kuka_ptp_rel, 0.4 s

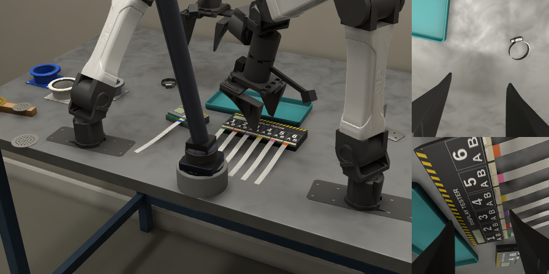R joints 58 4 117 46 85 -22, 220 -52 44, 5 23 -97, -98 18 -1, 75. L joints 17 38 56 89 92 16, 419 185 114, -4 4 -100, 2 100 4, 75. Camera -841 -388 647, 79 35 -50, 40 -92 -2

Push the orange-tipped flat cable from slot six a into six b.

R: PTP_REL {A1 0.27, A2 -4.13, A3 1.60, A4 0.87, A5 3.28, A6 14.10}
R: GRIP(59.9)
L: PTP_REL {A1 0.05, A2 0.00, A3 0.10, A4 0.00, A5 -0.07, A6 0.02}
